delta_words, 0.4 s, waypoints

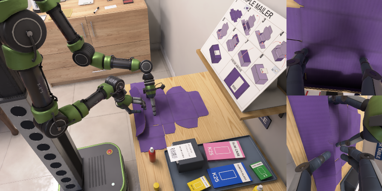R -80 885 831, 72 69 10, 68 -73 10, 23, tips 0 -17 143, 12 23 146, -12 23 146. L -20 928 909, 1 100 1, 19 0 -98, 126, tips 0 75 146, 12 -74 147, -12 -74 147. Base. Camera 945, -5 68 73, 100 8 0

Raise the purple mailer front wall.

R right 7 down 6 away 1 tipright 1 open 16t500483505i500500500m500500500 L left 6 down 11 away 1 cw 1 tipleft 1 close 9t500492502i500503501m500507502 B500500500
